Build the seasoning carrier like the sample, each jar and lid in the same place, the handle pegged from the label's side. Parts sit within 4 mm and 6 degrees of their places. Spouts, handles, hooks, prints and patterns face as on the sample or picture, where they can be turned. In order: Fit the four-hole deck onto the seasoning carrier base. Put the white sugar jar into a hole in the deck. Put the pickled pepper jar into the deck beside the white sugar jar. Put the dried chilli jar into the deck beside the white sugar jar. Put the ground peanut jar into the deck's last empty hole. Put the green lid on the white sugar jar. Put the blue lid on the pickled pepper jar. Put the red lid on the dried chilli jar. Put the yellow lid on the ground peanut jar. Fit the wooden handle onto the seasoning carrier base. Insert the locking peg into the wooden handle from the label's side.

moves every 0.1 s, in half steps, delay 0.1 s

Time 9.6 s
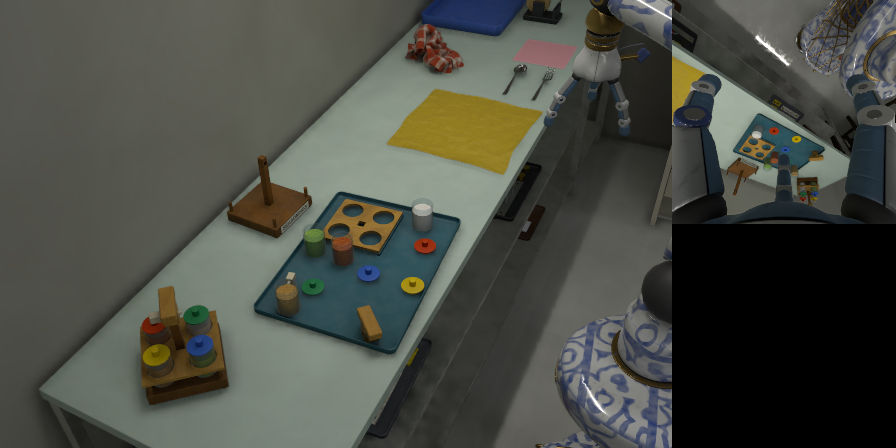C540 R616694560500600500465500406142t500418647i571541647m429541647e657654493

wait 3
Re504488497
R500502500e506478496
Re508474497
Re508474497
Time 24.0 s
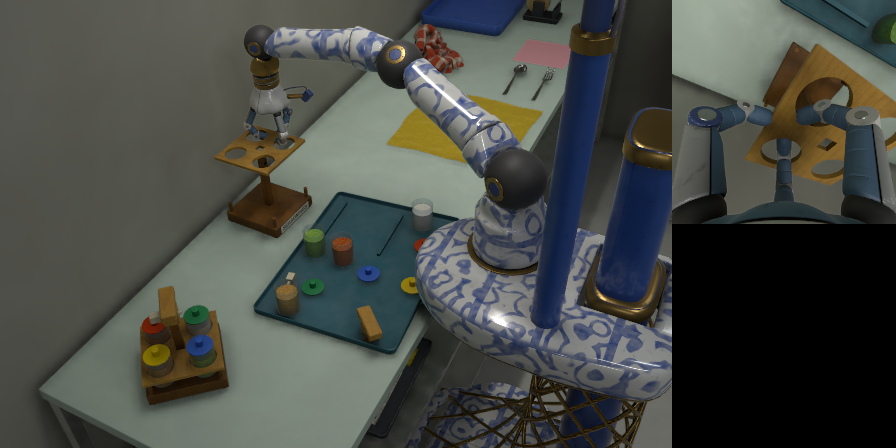C540 R450734613500600500447500415028t500478631i520511631m481511632e523671578

R502504501
hold
R500500500
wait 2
R501504503499500502500
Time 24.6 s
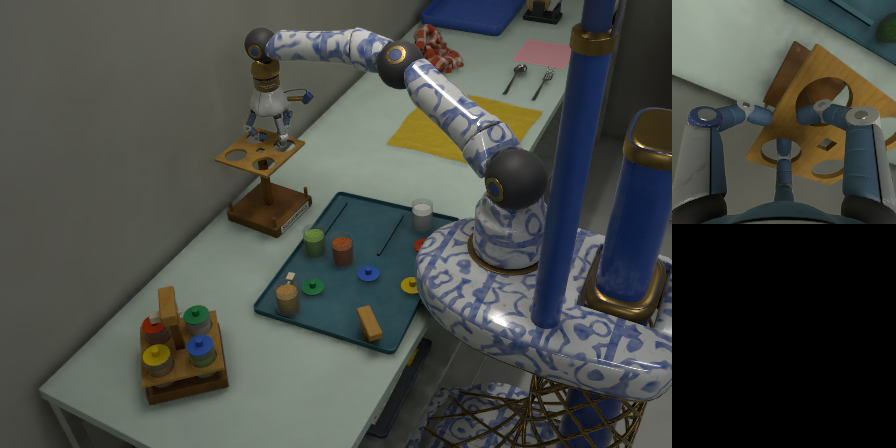C540 R450734613500600500447500415028t500478631i520511631m481511632e524671579

R502510505496500503500
R501514503i481491487m519491486
R500516500
R500516500
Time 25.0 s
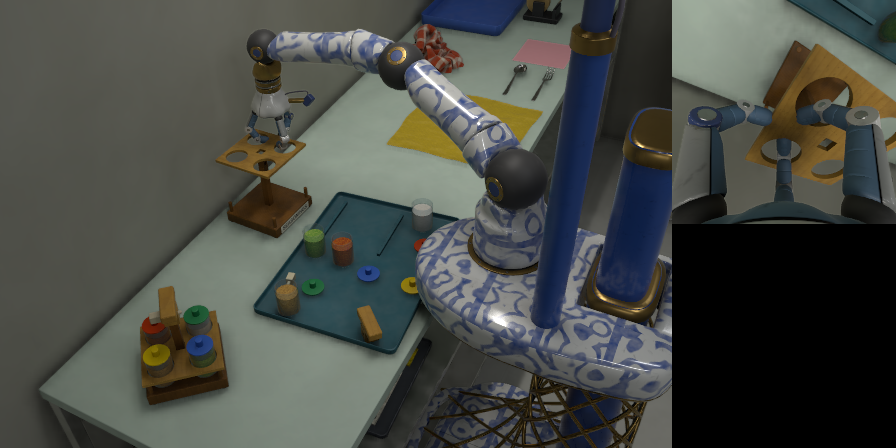C540 R450737614498600499447498415028t500478631i520511631m481511631e524673580

R502518501
R500530500
R500544500
R500550500
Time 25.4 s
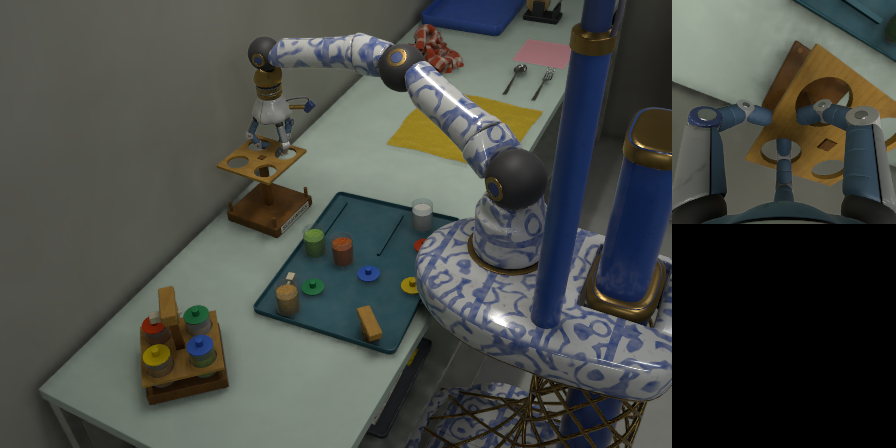C540 R450743614498600499447498415028t500478631i520511631m481511631e524676581

R502552501
R500554500
R500554500e496518503
R501554498
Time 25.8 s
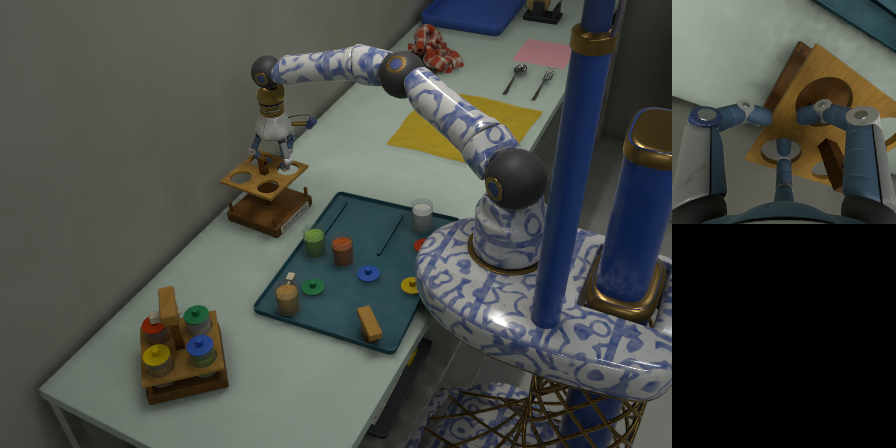C540 R450753614499600499447498415028t500478631i520511631m481511631e524680582

R501550498
R500540500
R500526500
R500514500
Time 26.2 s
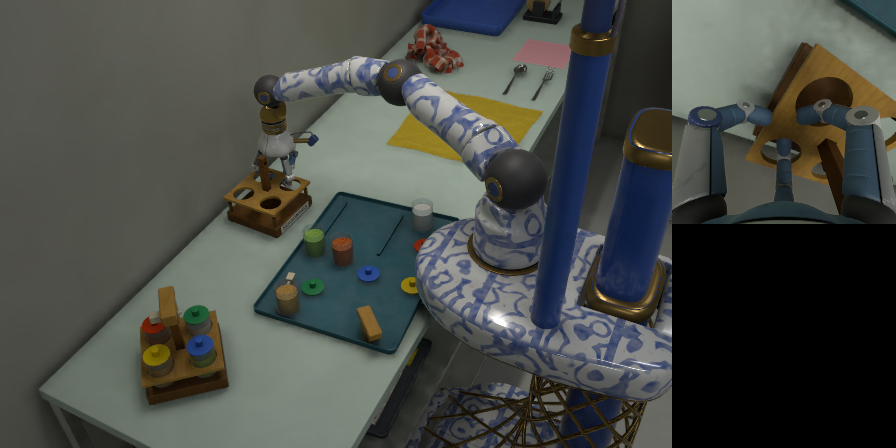C540 R450765614498600499447498415028t500478631i520511631m481511631e523685583

R502506501
hold
hold
hold
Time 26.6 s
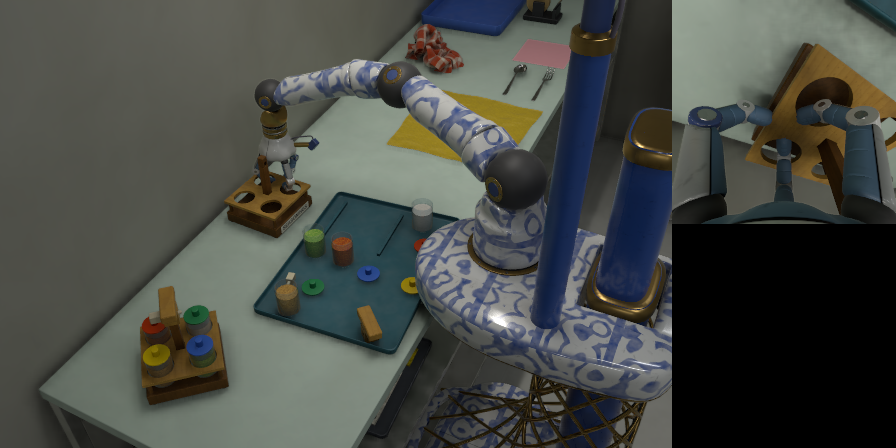C540 R450766614498600499447498415028t500478631i520511631m481511631e524685583

Rt500505497i489496494m511495494
Rt500501500i499500500m501500500
Rt500499500i501500500m499500500
Rt500499500i501500500m499500500
Rt500498499i501500499m499500499
Rt500497500i501501500m499501500
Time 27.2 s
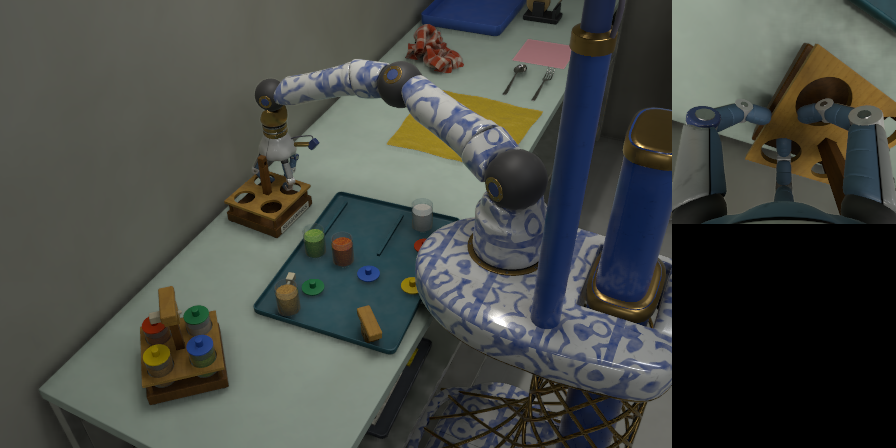C540 R450766614498600499447498415033t500475631i522512632m479512632e524685583

Rt500493501i505504500m494504500
R500500500i505504500m494504500
Rt500496501i504503500
Ri502501501
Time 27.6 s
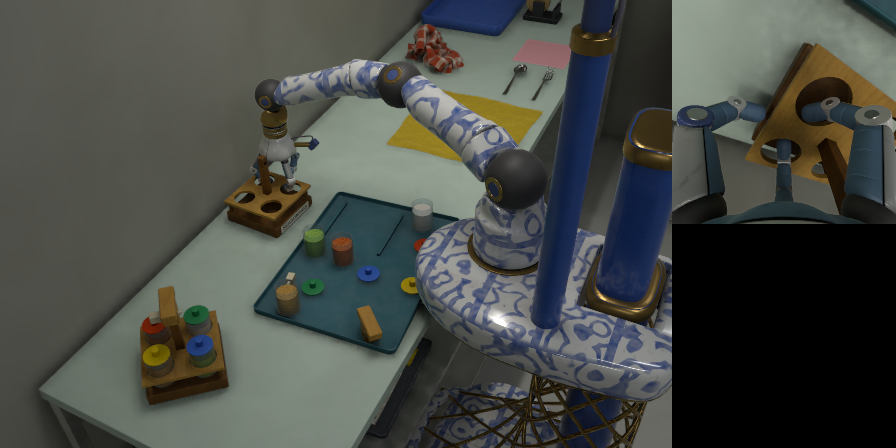C540 R450766614498600499447498415046t500469632i527515632m473515632e524685583

Rm499500501
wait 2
R500484500
R500466500
R500458500
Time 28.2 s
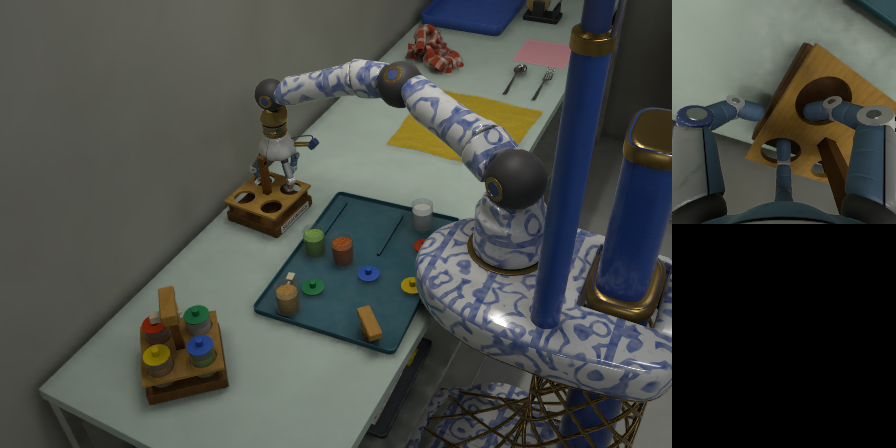C540 R450764614498600499447498415047t500468632i528516633m472516633e524683583

R500460500
R500476500
R501492498
hold
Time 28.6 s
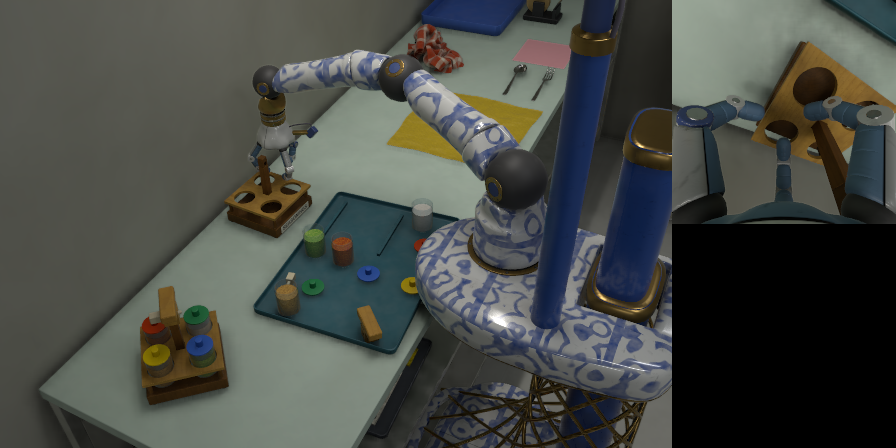C540 R450758614498600499447498415047t500468632i528516633m472516633e524681583

hold
Rt500500501
Rt500494506i505503505m495503505
Rt500480513i518511513m482511513
Rt500462514i529517514m471517514
Rt500461508i533519508m468519508
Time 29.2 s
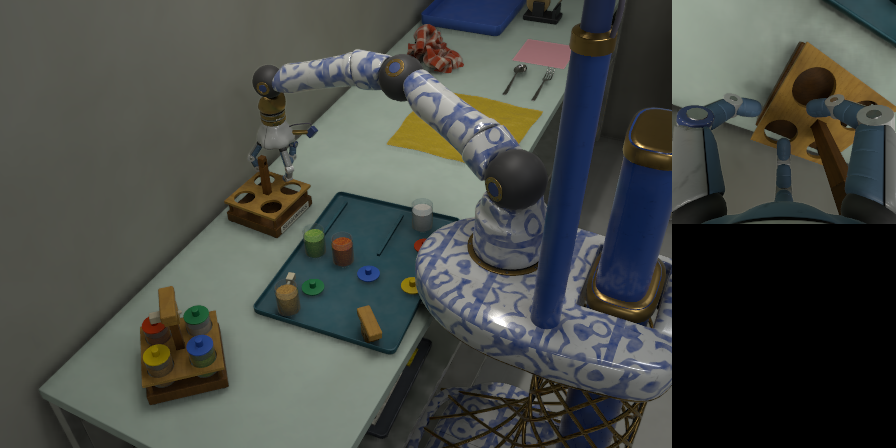C540 R450758614498600499447498415063t500460640i534520640m465520640e524681583

Rt500474501
Rt500486498i514508498m485509498
hold
Ri504502499
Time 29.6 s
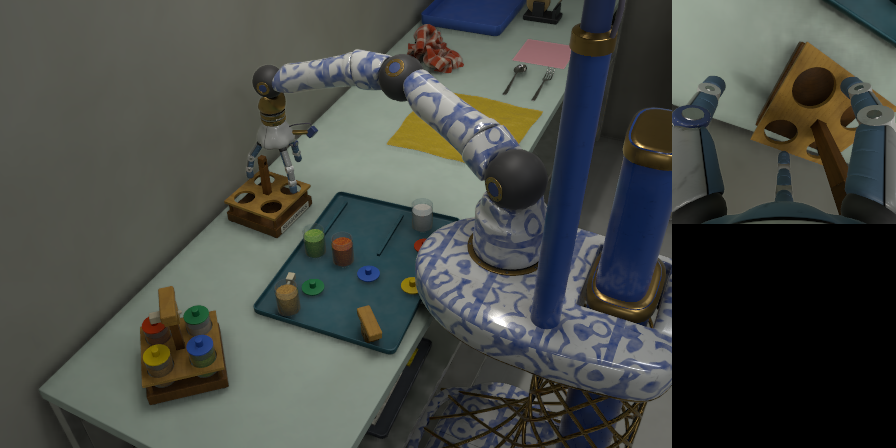C540 R450758614498600499447498415140t500421647i567539648m433539648e524681583

hold
R499498502t500506500i497498500m503499500
R496490503500502500500t500512500i492495500m508496500
R497482501500504500500t500512500i490494500m510494500
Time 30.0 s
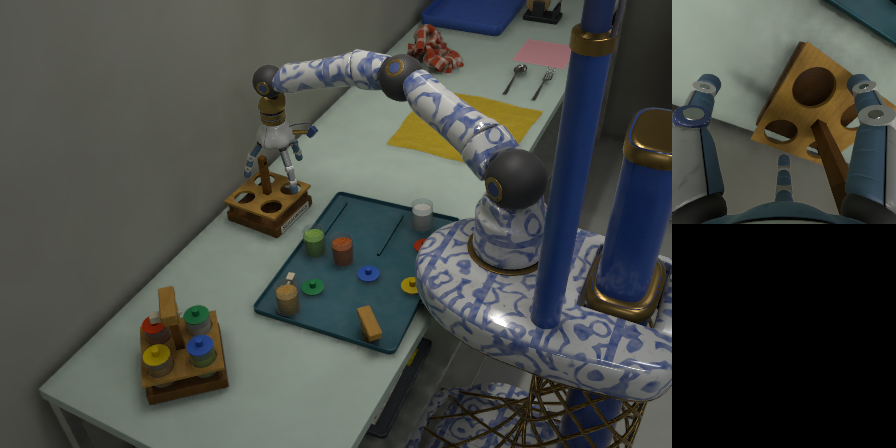C540 R450757614498600499447498415142t500419647i570540647m430541647e524681582

R516480494502506501500t500509500i490495500m510494500
R537482487501508503500t500506500i490495500m509494500
R562482479498512504500t500505500i490494500m510494500
R578482471498518504500t500505500i490494500m510494500
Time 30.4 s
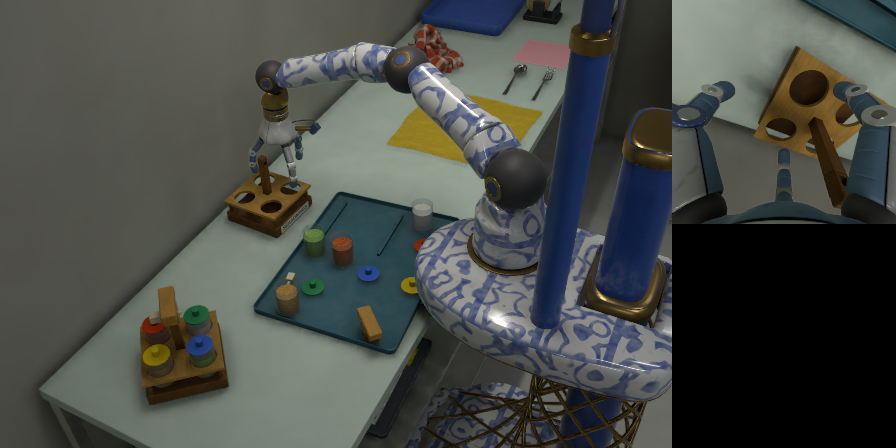C540 R455753612497600500442498418114t500434647i555532647m444532647e534672585

R590484466498522504500t500506500i490494500m510494500e590422506
R594486461498522504500t500507500i490494500m510494500
R597488461498524504500t500508500i490494500m510494500
R599490461496526505500t500508500i490494500m510494500
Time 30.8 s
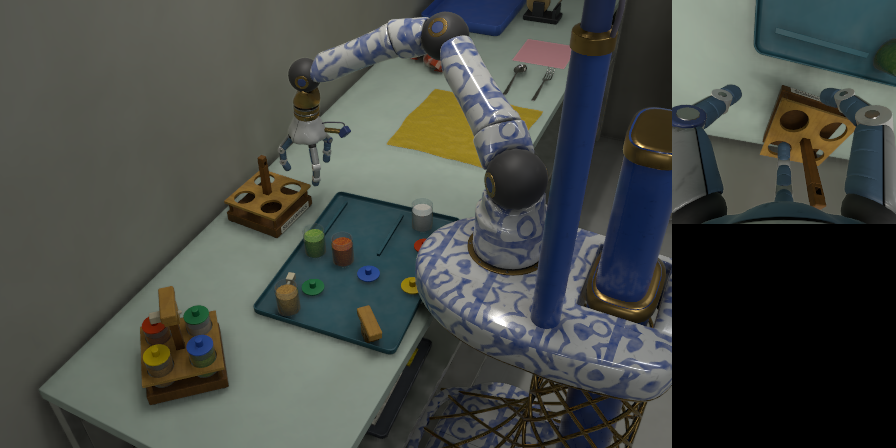C540 R474750604493600500430496429089t500442647i543525647m456525647e554655585

R599492461496526505500t500509500i496497500m504498500
R597494461496526505500t500509500i496498500m505498500
R597494461496526505500t500510500
R599494461496526505500t500502499i495497499m505497499e572446448
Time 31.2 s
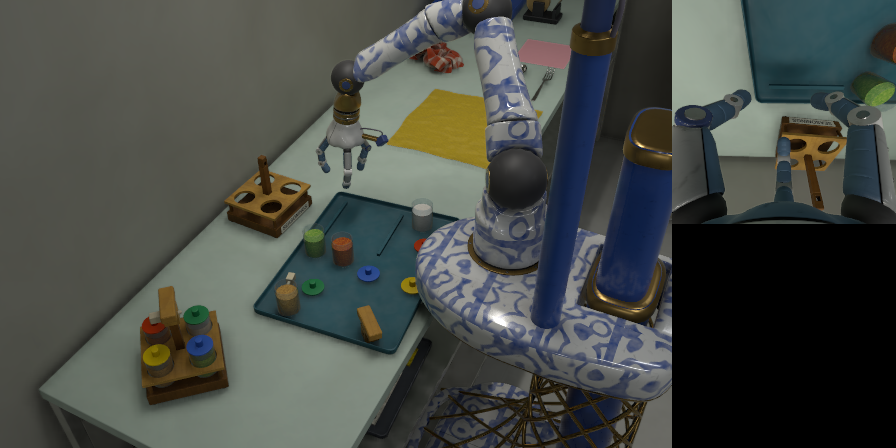C540 R496748595489599500418491444071t500453647i536521647m464521647e572642577

R598496463496524505500t500510498i485491496m515491496e566450443
R596498462496524505500t500501500i499499500m501499500
R596502462496524505500t500509499i494497499m506496499
R594504461496522505500t500500501i507505502m493504502
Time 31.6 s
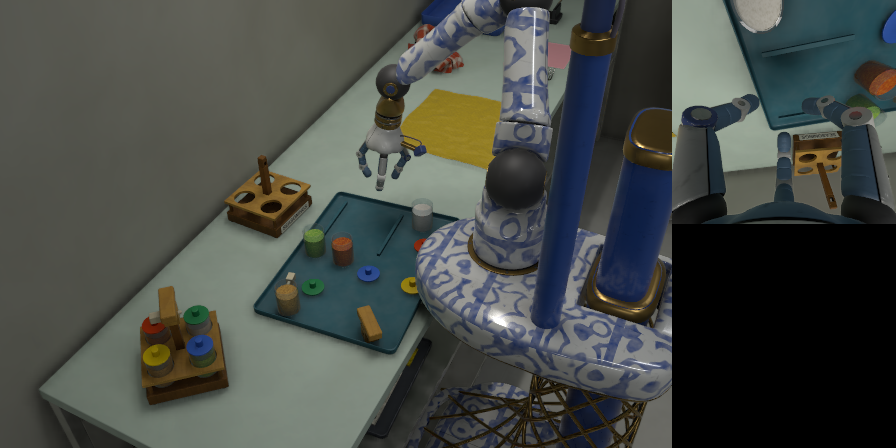C540 R514748588485599501410487459052t500460646i527515645m473516645e583634567

R583506467496518505500
R569508473496512503500
R546514483497508501500i503501500
R525518490497504501500t500499500
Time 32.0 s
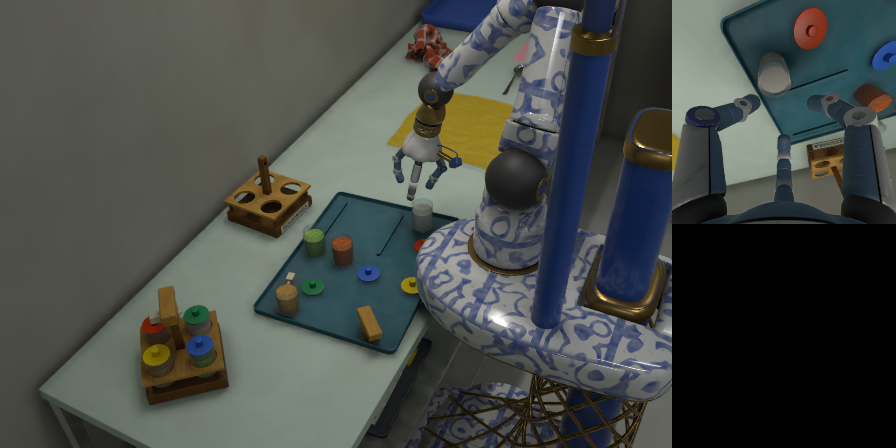C540 R534749580481598501405482473062t500461647i534520647m467519647e595628554

R511516496
R503514499
hold
R500504500
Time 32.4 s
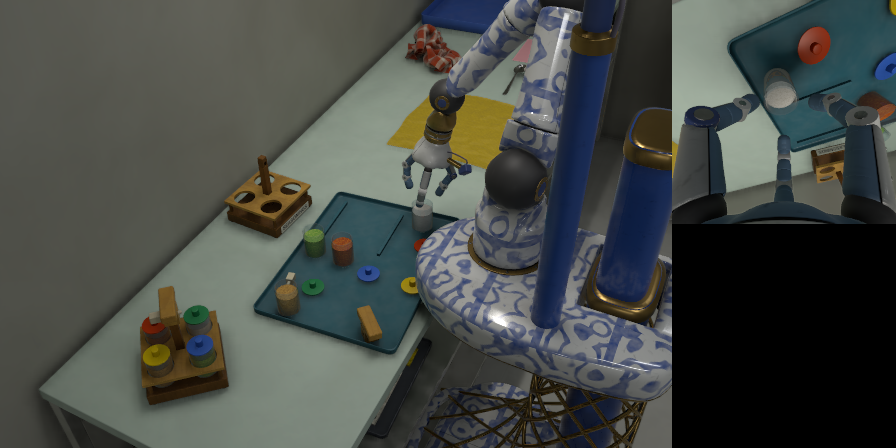C540 R536753579481598500405482474063t500460647i534520647m466520647e595629556

hold
hold
hold
R499512502
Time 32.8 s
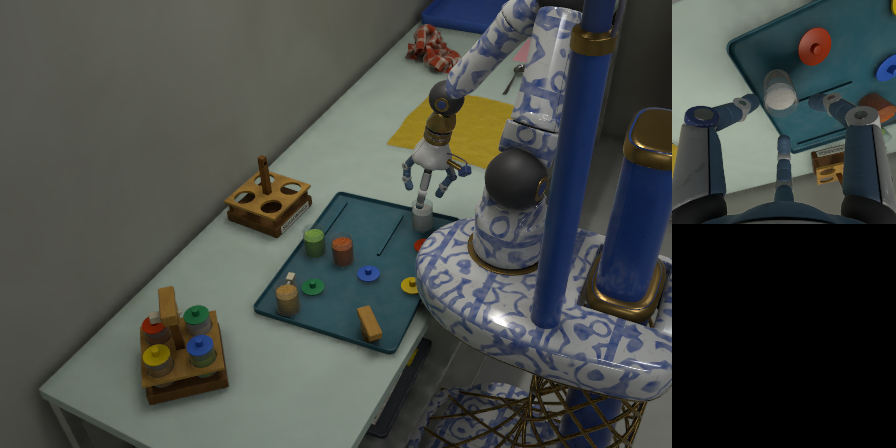C540 R536753579481598500405482474063t500460647i535520647m466520647e595629556

R499526502
R500534500
R500534500
R500528500
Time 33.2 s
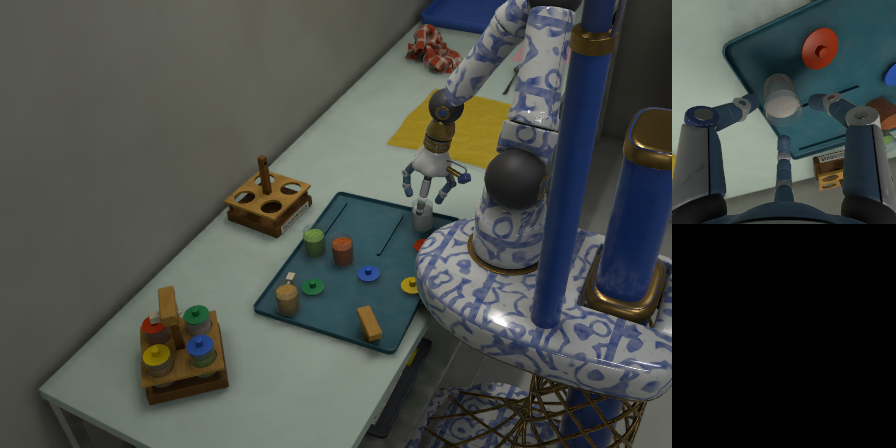C540 R536760579481598500405482474063t500460647i535520647m466520647e590632562

R500522500
R501512498
hold
R500500500
